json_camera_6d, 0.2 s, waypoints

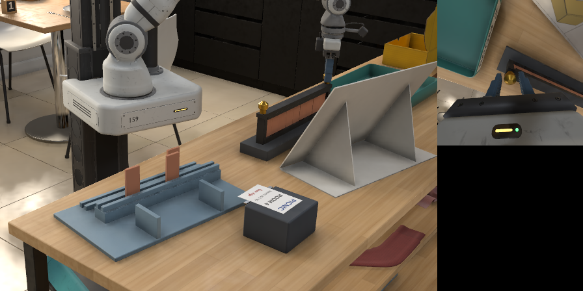R 328 -209 1979, -4 92 39, -13 38 -91, 36. Base. Camera 732, 4 -92 -40
{"arm": {"position": [0.328, -0.209, 1.979], "rotation": [0.990, 0.091, -0.106, -0.133, 0.384, -0.914], "gripper": 0.036}, "base": [0.000, 0.000, 0.000]}

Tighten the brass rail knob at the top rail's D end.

{"arm": {"position": [0.328, -0.209, 1.978], "rotation": [0.990, 0.091, -0.108, -0.135, 0.384, -0.914], "gripper": 0.000}, "base": [0.000, 0.000, 0.000]}
